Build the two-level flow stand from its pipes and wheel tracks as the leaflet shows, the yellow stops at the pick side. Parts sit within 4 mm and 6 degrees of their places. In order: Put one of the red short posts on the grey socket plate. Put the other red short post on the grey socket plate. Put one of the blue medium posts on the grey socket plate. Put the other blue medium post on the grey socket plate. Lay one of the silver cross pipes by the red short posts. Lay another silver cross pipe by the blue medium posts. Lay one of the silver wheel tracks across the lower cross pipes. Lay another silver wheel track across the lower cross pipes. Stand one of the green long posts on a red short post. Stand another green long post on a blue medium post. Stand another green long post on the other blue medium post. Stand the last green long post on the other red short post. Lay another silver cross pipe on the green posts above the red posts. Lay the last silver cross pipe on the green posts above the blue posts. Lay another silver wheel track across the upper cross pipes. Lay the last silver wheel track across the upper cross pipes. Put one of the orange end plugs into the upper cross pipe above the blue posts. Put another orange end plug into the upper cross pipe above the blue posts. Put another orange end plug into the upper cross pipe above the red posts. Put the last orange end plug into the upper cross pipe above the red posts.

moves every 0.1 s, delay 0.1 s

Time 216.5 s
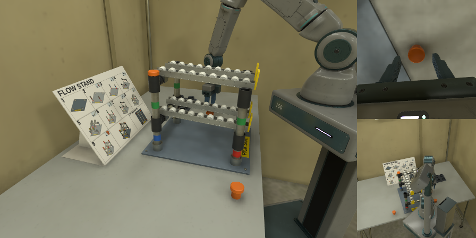C524 R539604501500600499554501584061e561465473

R500520500
R500509500500500500500
hold
hold
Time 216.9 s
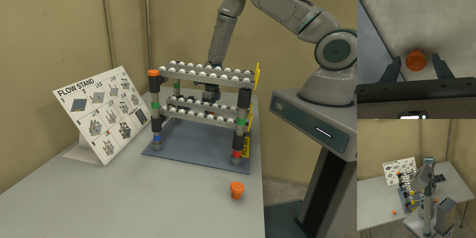C524 R539610501500600499554501584061e559469475

R500500499500500500460
R500500499500500500460
R500500500500500500460
R500500500500500500490
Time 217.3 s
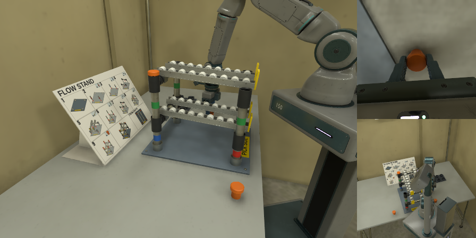C524 R539610501500600499554501584037e559469475

R500499500500500500490
R500499500500500500490
hold
R500500500
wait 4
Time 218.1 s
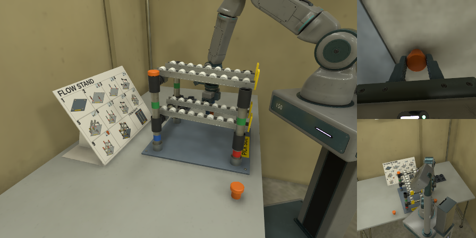C524 R539610501500600499554501584037e559469475

R500494500
R500485500
R500470500
R500457500
R500444500
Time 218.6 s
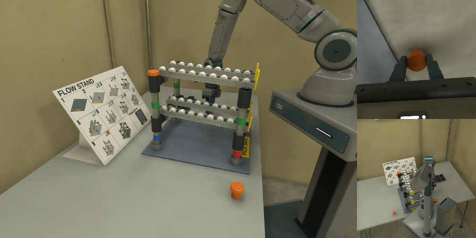C524 R539602501500600499554501584037e563461470

R500436500
R498432498499501499500
R496432498
R490433497500502500500
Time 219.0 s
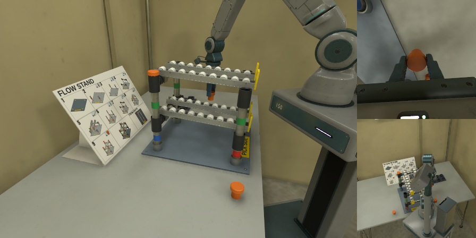C524 R539576500500600499555501584037e572445458

R486434496500503500500
R479436494500504500500
R472439492500505500500
R463446490500506500500
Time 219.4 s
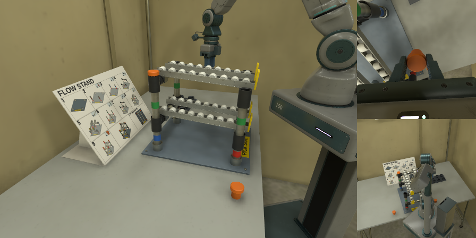C524 R532550499500600499558501581037e580436447

R455453488500508500500
R447461485500509500500
R444469484500510500500
R447477485500509500500
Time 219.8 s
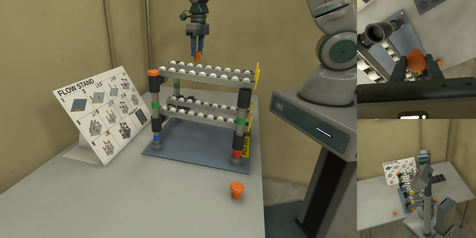C524 R514532494500600500567500574037e575438443

R455485488500508501500
R469495492500505501500
R483503495500503501500
R493505498
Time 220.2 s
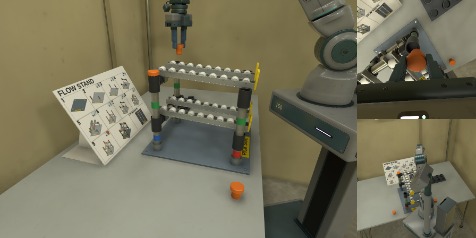C524 R498527490500600500574500567037e567442442

hold
hold
hold
R501506500
R501513499500500499500
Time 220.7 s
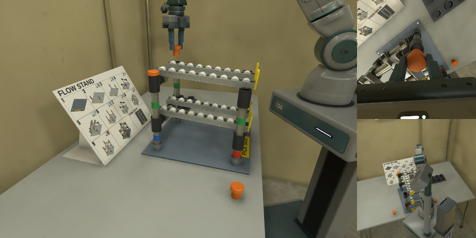C524 R497528489499600500574500567037e567443442

R501519499
R501521499
R501522500
R500521500
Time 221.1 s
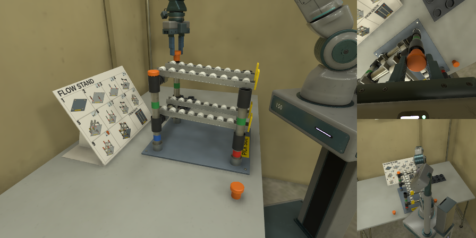C524 R497536489500600500574500567037e564445443

R500517500
R500512500
R500506500
hold
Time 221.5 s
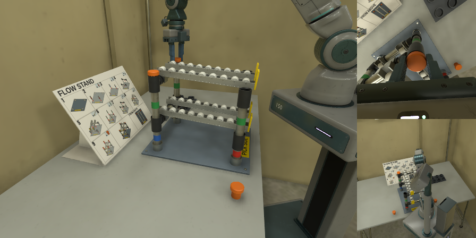C524 R497541489500600500574500567037e563446443

hold
hold
hold
R500505500500500500525
hold
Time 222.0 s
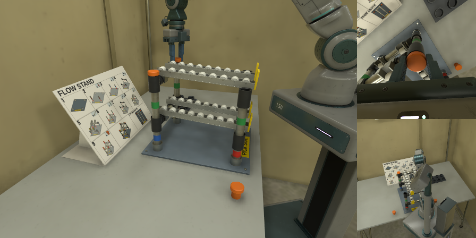C524 R497541489500600500574500567037e563446443

hold
hold
R500502496
R499495496
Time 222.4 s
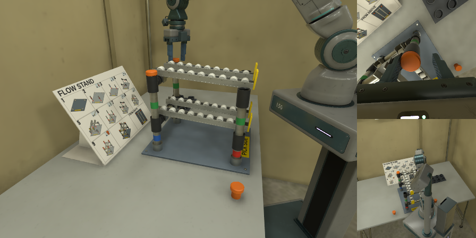C524 R497541490499600500575501567061e563445444

R501485497
R507473500
R521475501500502500500
R538486501500504500500
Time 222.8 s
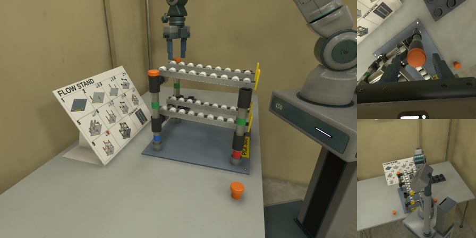C524 R499534489500600500574500567062e568442442

R553501501500505500500
R563511501500506500500
R566519501500506499500
R567524501500507499500
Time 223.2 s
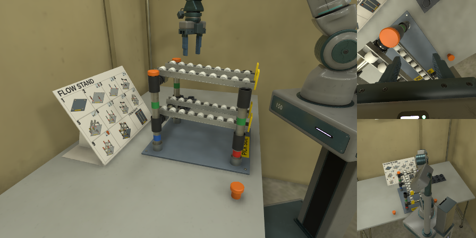C524 R520535489499600500579500561062e581433439

R565527500500506499500
R564530501500506500500
R562534501500506500500
R559539501500506500500
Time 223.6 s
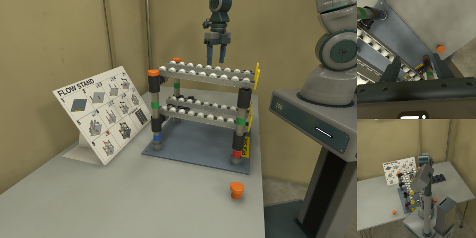C524 R546546489500600500584500554062e591430439

R553544500500505499500
R547551500500505499500
R540557501500504500500
R533562502500503500500
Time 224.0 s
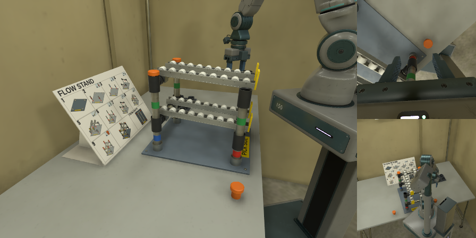C524 R567565489500600500588500548062e588433449

R524561501500502500500
R515558500
R508546500500501500500
R503532500
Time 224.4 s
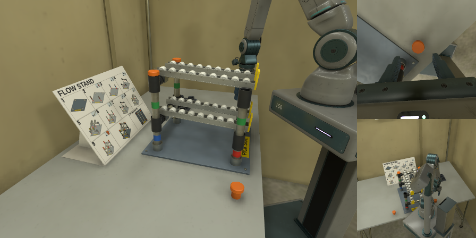C524 R576589489500600500589500546062e583446470

R500517500
R500507500
hold
R500500500
